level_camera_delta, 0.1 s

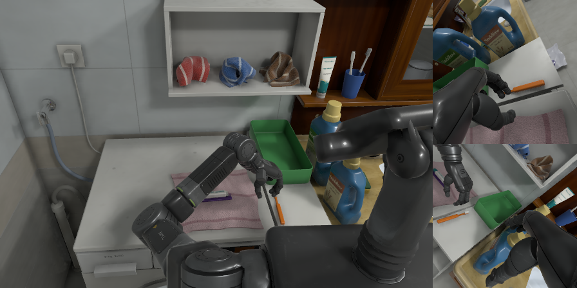R 430 544 678, -7 99 13, -48 -15 87, 96, tips 15 -12 123, 21 106 124, 4 106 125, -13 107 122, -28 104 102. L 181 714 747, -1 100 0, -93 -1 -36, 29, tips 15 -25 124, 24 -69 125, 7 -69 125, -10 -40 66, -21 -39 60. Base. Camera 786, 2 58 82, 100 -3 0

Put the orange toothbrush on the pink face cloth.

Rt500500500i500500500m500500500r500500500l500500500 L518503497500518499501t500500500m500500500r500500500l500500500 B500500500
